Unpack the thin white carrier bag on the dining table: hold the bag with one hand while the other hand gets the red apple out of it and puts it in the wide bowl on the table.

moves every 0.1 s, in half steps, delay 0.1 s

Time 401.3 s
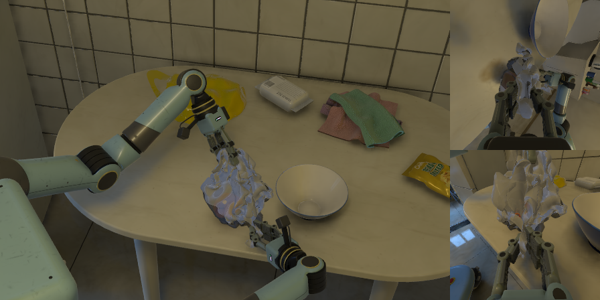C543 R524798500449529581585500553001e492767404 L508770534547576455555435447006e426758511

hold
hold
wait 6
R501500497 L498498501
R506498490 L494500510496500497500
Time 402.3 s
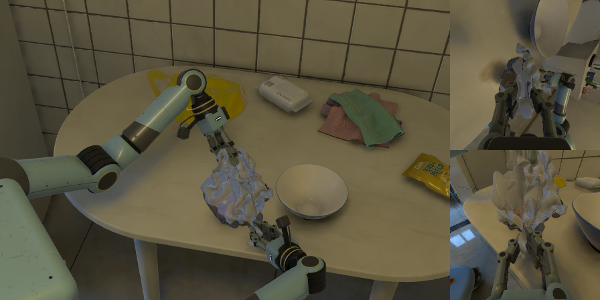C543 R524798500449529581585500553001e492767404 L508770534547576455555435447006e426758512

R512498484 L489502522492502493500
R514498481 L486504528491502491500
R514498481 L487504530490502490500
R515496478 L488502527491504489500
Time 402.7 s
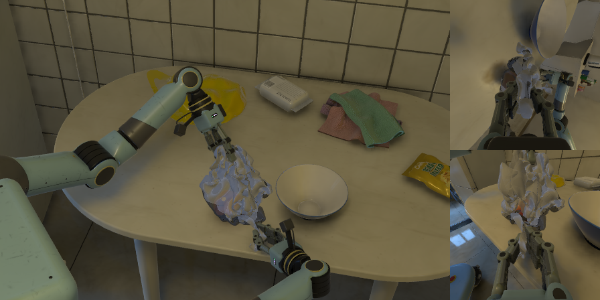C543 R527797497449530581585500553001e493768402 L506771539549572451551430450006e424756514

R515496478500500500510 L488502527492504491500
R513498482500500500507 L491500517
R508498486500500500521
hold
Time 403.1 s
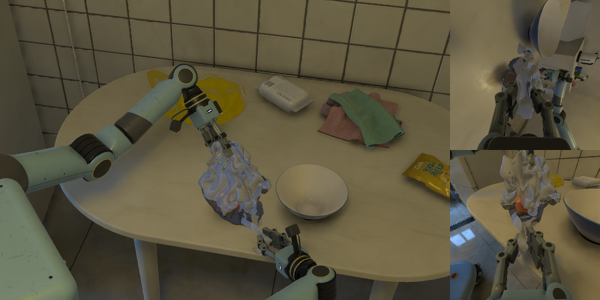C543 R529797493449530581585500553006e495768400 L504771543552567447546426452006e421754518

hold
hold
R500498500500500500512
R501496497
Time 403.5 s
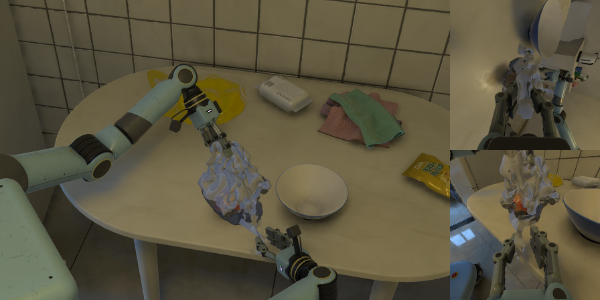C543 R530797492449530581585500553024e495768399 L504771543552567447547426452006e421754518

R502492495
R504480486
R506466478
R508460473
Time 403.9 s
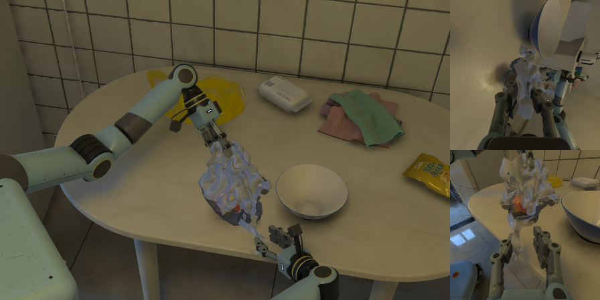C543 R530794491449530581585500553034e495769398 L504771543552567447547426452006e421754518

R507460476
R503474485
L498498501
R499498498
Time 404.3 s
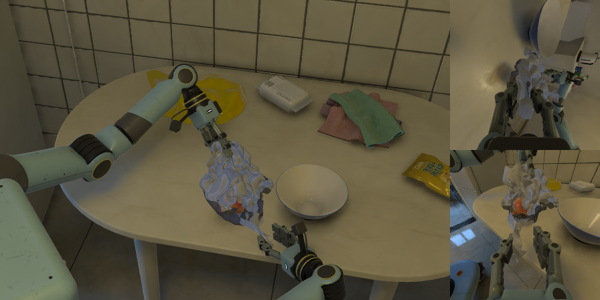C543 R531788487449530581585500553034e495772395 L504771543552567447546426452006e421754518

hold
hold
hold
hold
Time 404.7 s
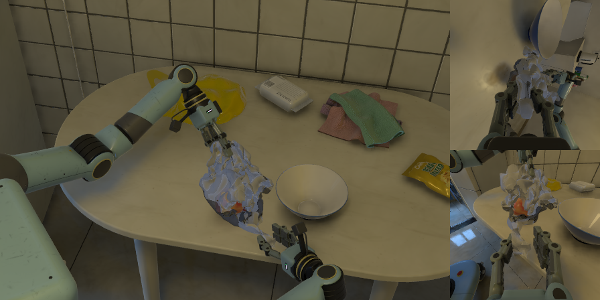C543 R531788487449530581585500553034e495772395 L504771543552567447546426452006e421754518

hold
hold
hold
hold
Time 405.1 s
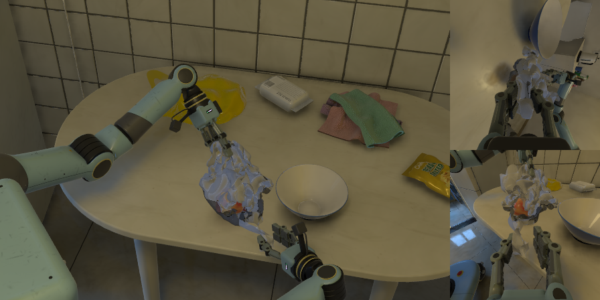C543 R532788487449530581585500553034e495772395 L504771543552567447546426452006e421754518

hold
hold
hold
hold
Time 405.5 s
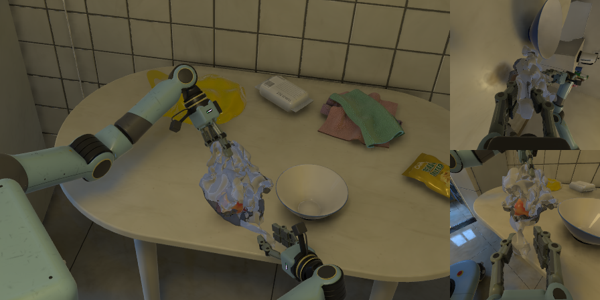C543 R532788487449530581585500553034e495772395 L504771543552567447546426452006e421754518

hold
hold
hold
hold
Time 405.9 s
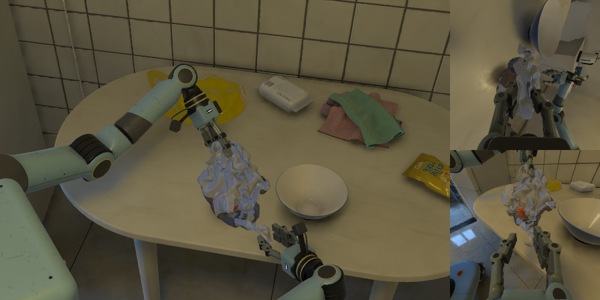C543 R532788487449530581585500553034e495772395 L504771543552567447547426452006e421754518

hold
hold
hold
hold
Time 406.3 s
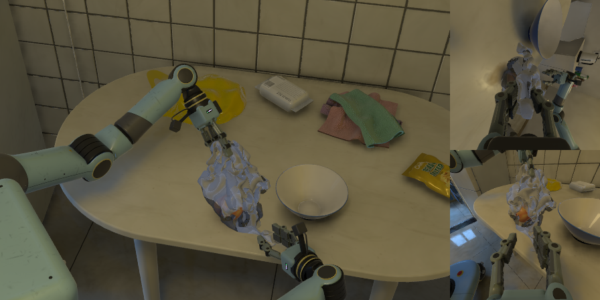C543 R532788487449530581585500553034e495772395 L504771543552567447547426452006e421754518

hold
hold
hold
hold
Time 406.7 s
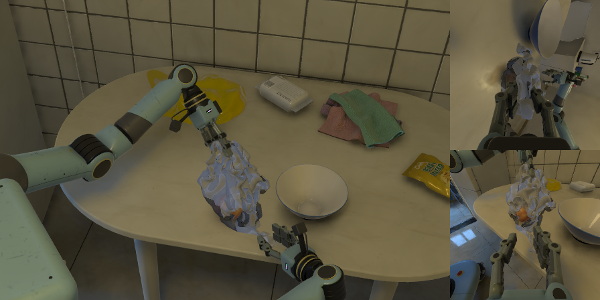C543 R532788487449530581585500553034e495772395 L504771543552567447547426452006e421754518

hold
hold
hold
hold
hold
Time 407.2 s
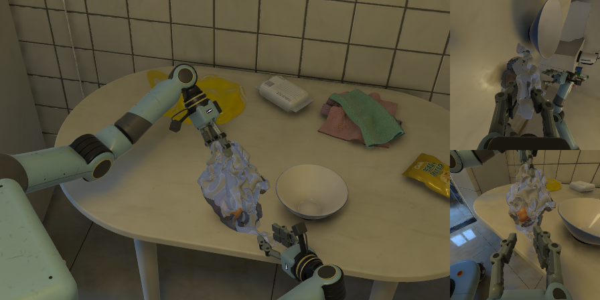C543 R532788487449530581585500553034e495772395 L504771543552567447546426452006e421754518

hold
hold
hold
hold
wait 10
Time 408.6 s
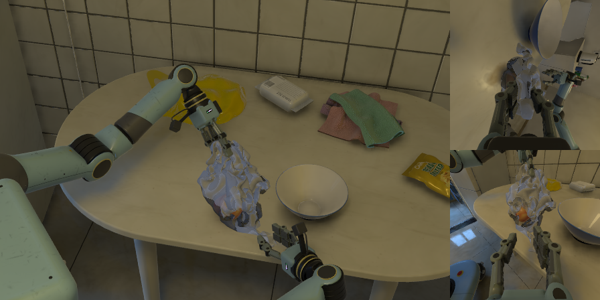C543 R532788487449530581585500553034e495772395 L504771543552567447547426452006e421754518

hold
hold
hold
hold
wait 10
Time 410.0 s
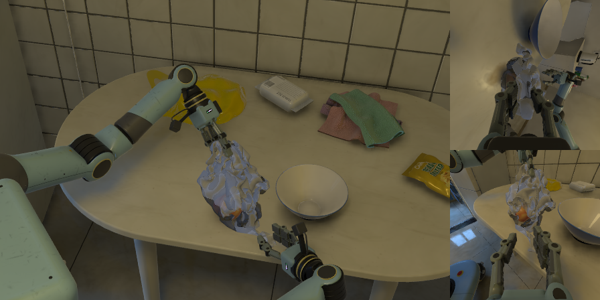C543 R532788487449530581585500553034e495772395 L504771543552567447547426452006e421754518

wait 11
R497504502500500500521
R495508503500500500540
R493510504500500500540
R493508504502500499540
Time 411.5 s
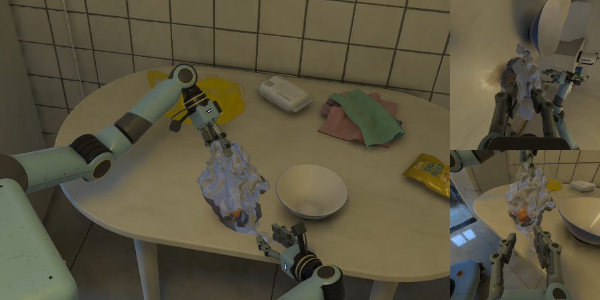C543 R531789487449530581585500553040e494772395 L504771543552567447547426452006e421754518

R492510507502500499540 L501494497
R491512508500500500539 L500492496
R487512514 L502488495501500502500
R483514519 L501486493502498503500
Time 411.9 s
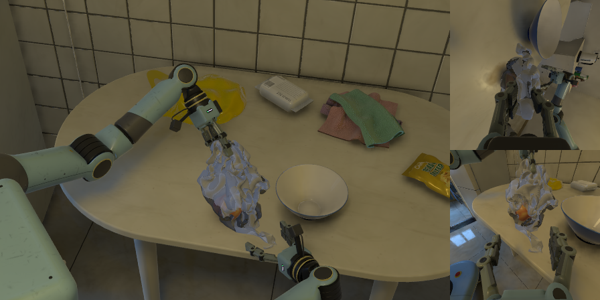C543 R530791488449529581585500553093e494772396 L505771543552567447547426452006e421754518

R479514528 L501482493503498505500
R476516532 L500482491505500504500
R474516535 L501478490505500504500
R475516533 L501478490505498504500
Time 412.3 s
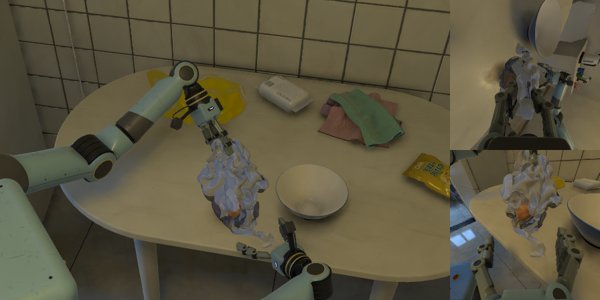C543 R526795494449529581584500553104e492771399 L505768541550570449549429450006e422754517

R483510523 L503478489503498505500
L500480488503500505500
L500486491502500503500
hold
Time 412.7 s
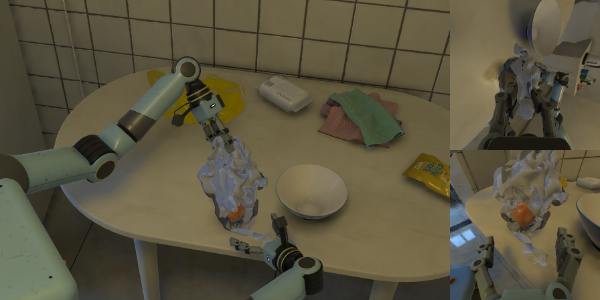C543 R522797499449529581584500554104e490770402 L505764539548573452552432448006e424753516

hold
hold
L500498500
hold
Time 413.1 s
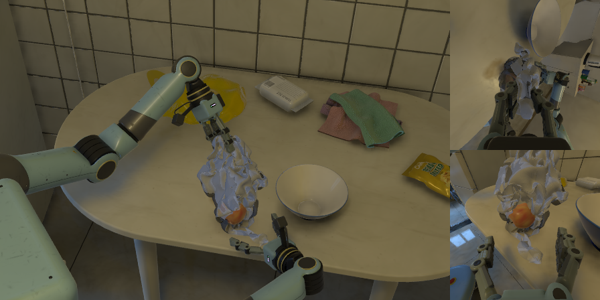C543 R522797499449530581585500553104e490770402 L505763539548574453553433448006e425753516

L500498500500500500500
hold
hold
hold
